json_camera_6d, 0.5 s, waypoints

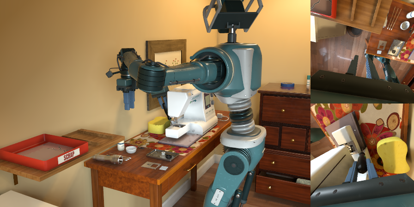R 62 19 1959, 34 92 19, -77 16 62, 25. L -107 12 1318, 1 98 22, 48 -20 85, 24. Base. Camera 1382, -2 -98 -21
{"right": {"position": [0.062, 0.019, 1.959], "rotation": [-0.546, 0.353, -0.760, -0.766, 0.157, 0.623], "gripper": 0.025}, "left": {"position": [-0.107, 0.012, 1.318], "rotation": [-0.877, -0.094, 0.472, 0.481, -0.196, 0.854], "gripper": 0.024}, "base": [0.000, 0.000, 0.000]}

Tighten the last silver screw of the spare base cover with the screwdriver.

{"right": {"position": [0.063, 0.017, 1.959], "rotation": [0.434, 0.027, -0.900, -0.833, 0.393, -0.390], "gripper": 0.000}, "left": {"position": [-0.107, 0.011, 1.318], "rotation": [-0.877, -0.094, 0.472, 0.481, -0.196, 0.854], "gripper": 0.025}, "base": [0.000, 0.000, 0.000]}
